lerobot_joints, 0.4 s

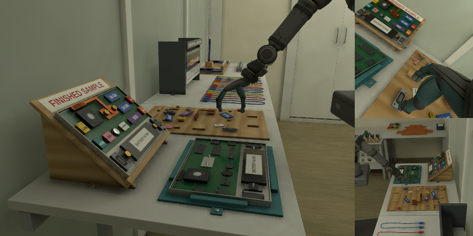R joints 60 41 39 117 -19 -2 0, 500 -113 846, 5 25 -97, 98 -20 0, 61, tips 12 2 104, 18 76 105, 4 77 105. Torso joints 556. Base. Camera 622 885 1124, 6 -95 -30, -100 -6 -1
{"j1.pos": 60.0, "j2.pos": 41.3, "j3.pos": 39.1, "j4.pos": 116.5, "j5.pos": -18.8, "j6.pos": -1.9, "j7.pos": 0.0, "grip.pos": 76, "thumb_x.pos": 12.3, "thumb_y.pos": 2.4, "thumb_z.pos": 104.4, "index_x.pos": 17.9, "index_y.pos": 75.7, "index_z.pos": 105.0, "middle_x.pos": 3.8, "middle_y.pos": 76.6, "middle_z.pos": 105.4, "t1.pos": 556.4, "forward.pos": 0.0, "left.pos": 0.0, "turn_left.pos": 0.0}

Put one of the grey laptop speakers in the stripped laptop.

{"j1.pos": 55.7, "j2.pos": 46.3, "j3.pos": 33.8, "j4.pos": 114.6, "j5.pos": -19.3, "j6.pos": -6.2, "j7.pos": -1.3, "grip.pos": 76, "thumb_x.pos": 12.3, "thumb_y.pos": 2.0, "thumb_z.pos": 104.4, "index_x.pos": 17.8, "index_y.pos": 75.8, "index_z.pos": 104.9, "middle_x.pos": 3.8, "middle_y.pos": 76.4, "middle_z.pos": 105.4, "t1.pos": 556.4, "forward.pos": 0.1, "left.pos": 0.1, "turn_left.pos": 0.0}
